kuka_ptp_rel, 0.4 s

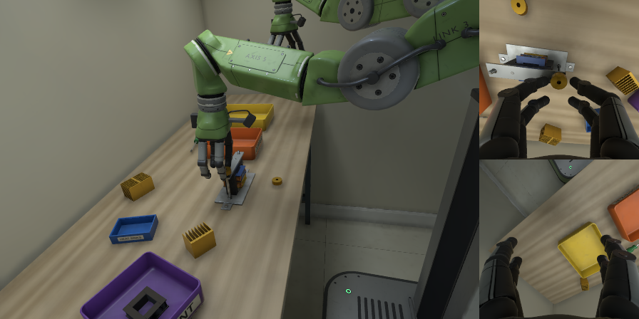R joints 36 -20 89 47 112 157 20, 408 -431 229, 0 0 -100, 55 84 0, 126, tips 18 -74 147, 18 74 147, -18 74 147, -18 -74 147. L joints -15 -24 74 50 38 -118 -27, 476 97 95, 7 1 -100, -14 99 0, 31, tips 18 24 147, 18 -24 146, -18 -24 147, -18 24 146. Torso joints 779. Base. Camera 212 621 435, 32 -81 -49, -95 -31 -11

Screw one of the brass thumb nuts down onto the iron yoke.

L: PTP_REL {A1 0.15, A2 -2.41, A3 7.33, A4 -7.95, A5 -2.05, A6 0.30, A7 49.82}
L: GRIP(31.4)
